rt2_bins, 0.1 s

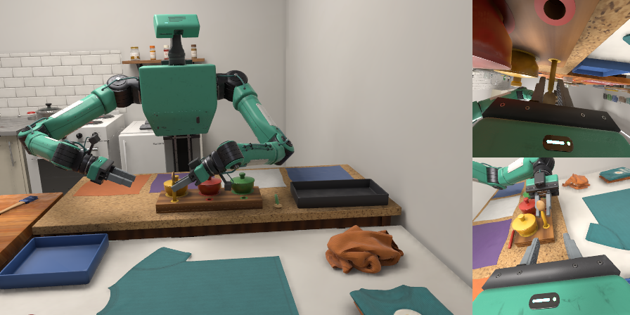R 626 -181 118, 9 90 -43, 100 -10 1, 50. L 619 -34 84, -20 -84 -50, 97 -24 1, 24. Base. Camera 1919 -21 503, -96 14 -25, 15 99 -3

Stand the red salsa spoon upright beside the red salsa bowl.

0 128 128 128 128 128 128 140 128 128 128 128 128 128 198 128 128 128
